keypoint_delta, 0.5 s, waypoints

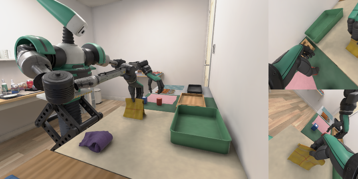R -9 247 803, 1 100 1, 37 -1 93, 0, tips 15 37 125, 23 51 126, 3 52 126, -13 47 122, -28 49 109. L 137 233 923, 2 100 -4, -78 4 62, 47, tips 15 -16 124, 21 -78 125, 4 -77 125, -13 -78 121, -28 -80 109. Base. Camera 352, -1 22 97, 100 4 0

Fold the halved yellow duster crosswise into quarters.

R493493481508501523508497523t504534484i496482492m501488494r500500500l500501500 L500500500503500498496501503t500500500i500500500m500500500r500500500l500500500 B500500500
